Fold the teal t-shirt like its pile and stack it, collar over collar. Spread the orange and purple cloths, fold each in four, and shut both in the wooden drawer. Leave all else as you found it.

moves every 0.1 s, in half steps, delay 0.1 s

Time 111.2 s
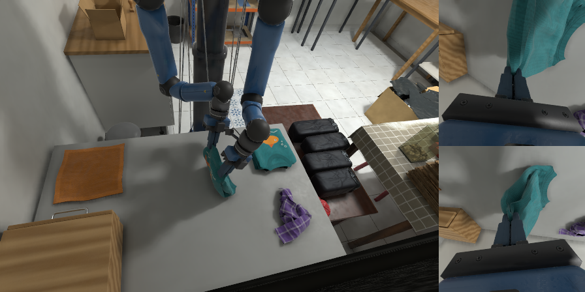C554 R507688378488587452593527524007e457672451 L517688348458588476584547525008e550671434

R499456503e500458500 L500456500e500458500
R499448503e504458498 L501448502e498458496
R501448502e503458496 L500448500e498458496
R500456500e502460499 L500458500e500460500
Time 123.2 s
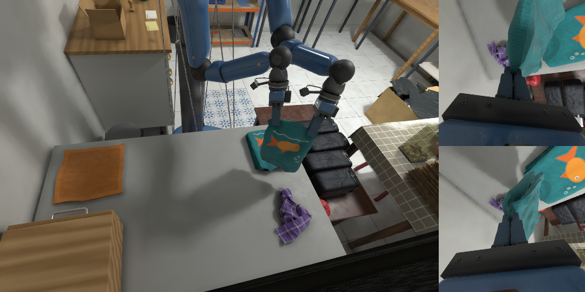C554 R567656387516589457534536587007e492641442 L598656377484589457526546585008e575618474

R520502462497474508500 L530502493503474505500
R520502462497474508500 L527502492503474505500
R520504462497474508500 L523504493503474505500
R521506464497476508500 L522506494503474505500
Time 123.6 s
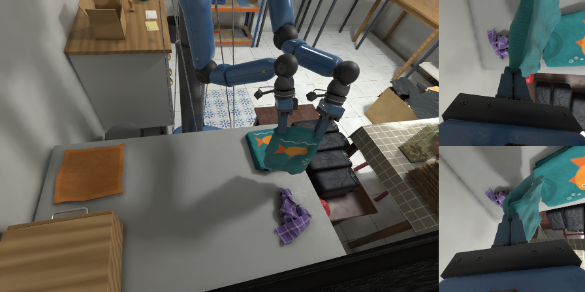C554 R572657378518589459513539591007e498640438 L604657375489589456506545589007e577616473

R519508465497476508500 L520508495503474505500
R520508467496476506500 L517508494500476504500
R518508467496476506500 L517508494500476504500
R516508468496476506500 L514510496500476504500
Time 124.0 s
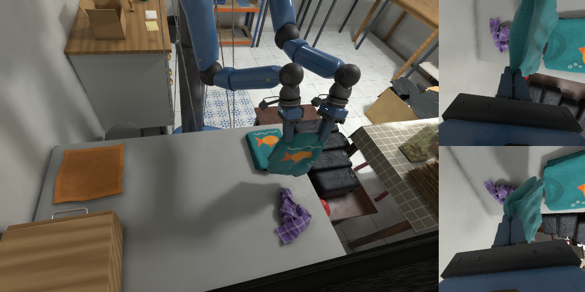C554 R576659370521590461494541591007e502638433 L608659374494589456487543589007e578615472

R515510471497478504500 L512510497502478504500
R509506482498486501500 L506506499501486502500
L502500499
hold
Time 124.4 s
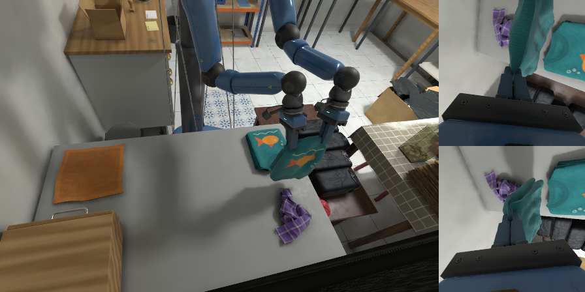C554 R579661365524590463481542589007e504637430 L611661373498590456475542587007e578614471

hold
hold
hold
R501500502
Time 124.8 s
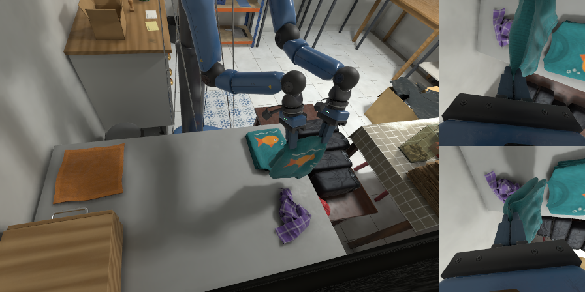C554 R579660365524590462481542589007e504637430 L611661373498590456475543587007e578614471

hold
hold
hold
hold
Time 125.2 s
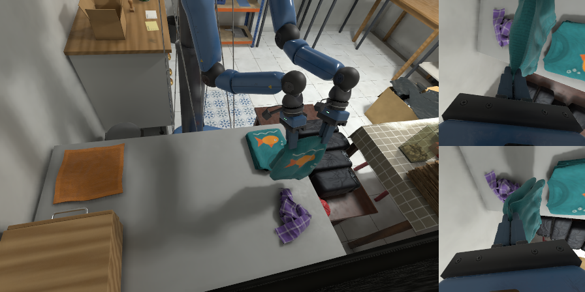C554 R579661365524590462481542589007e504637430 L611661373498590456475543587007e578614471

hold
hold
hold
hold
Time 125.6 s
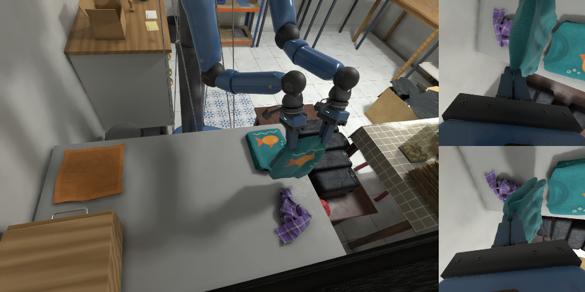C554 R579661365524590462481542589007e504637430 L611661373498590456475543587007e578614471

hold
hold
hold
hold
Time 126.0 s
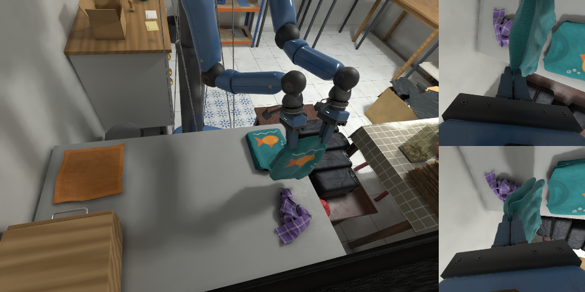C554 R579661365524590462481542589007e504637430 L611661373498590456475543587007e578614471

hold
hold
hold
R505522496501498502500 L503522496501498502500
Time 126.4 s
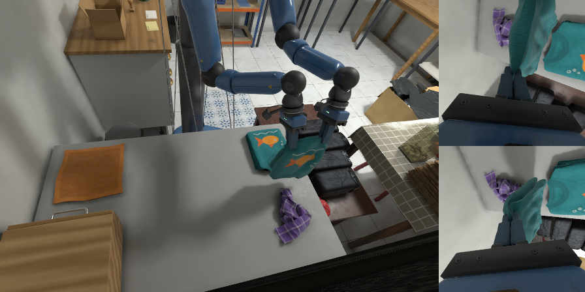C554 R579661365524590462481542589007e504637430 L611661373498590456475543587007e578614471

R507544492 L508544494
R509550491500498500500 L511550495500498500500
R508544494 L509544496
R505534497500498500500 L504534498
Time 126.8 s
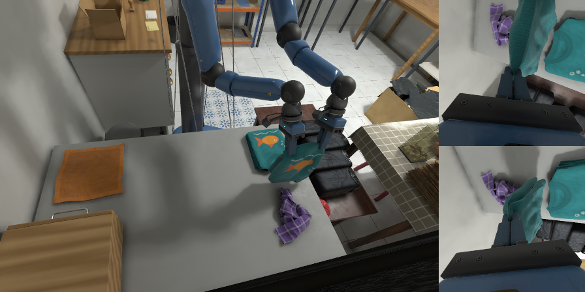C554 R581670364524590463480542589007e504637430 L612670372498590456474542587007e579613470

R501524502 L501524502500498500500
R498514510498498501500 L498514510
R497508517 L496508520498498501500
R493504528497498499500 L493504532497498499500
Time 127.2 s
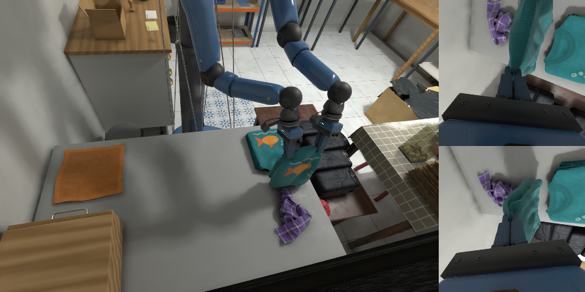C554 R581675365524590463479542588007e503638431 L612675373498590456473542587007e579613470

R491504537497498499500 L490504540497498499500
R489504547498498501500 L489504547497498499500
R489502552496498502500 L488502550497498499500
R488504550 L488504550
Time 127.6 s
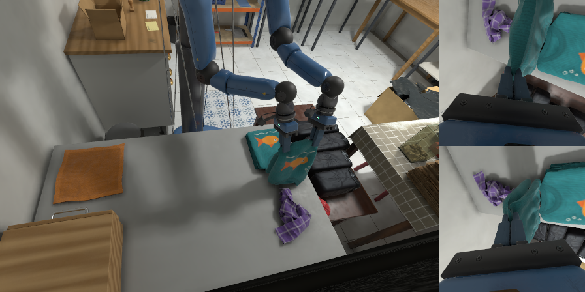C554 R579676373524589462478544587007e499639436 L610676382499589454472544585007e575622479

R488506545496500502500 L489508547497498499500
R490512540496500500500 L491514542496500500500
R492518539496500500500 L491518537496500500500
R491526537496500500500 L490524536496500500500
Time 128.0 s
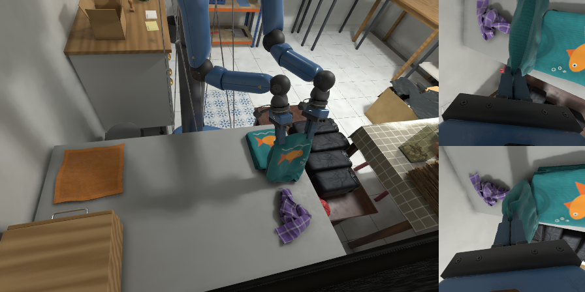C554 R577678383524588459478546586007e493641441 L608678392500588452472546584007e571629490

R490530536496500500500 L490532536496500500500
R488536536496500500500 L490536536494500501500
R489538538495500498500 L490538536494500501500
R490538536493500499500 L491538537493498499500
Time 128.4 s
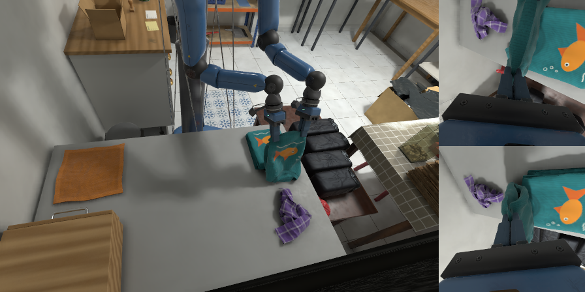C554 R575685391524586455479550584007e486641444 L606685400500585448472550582007e567634499

R491536533493500499500 L490534536493498499500
R494520520 L492520521
R497506508
R500500500
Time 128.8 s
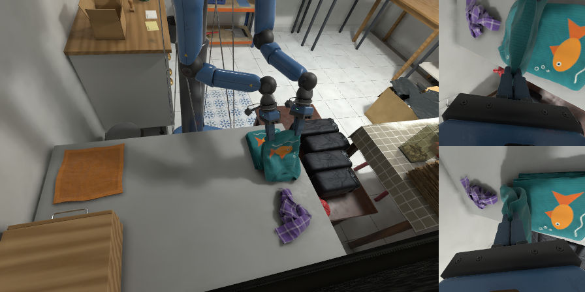C554 R573691397525584452480553582007e481641446 L604691406501583445472553580007e564637507

hold
hold
hold
hold
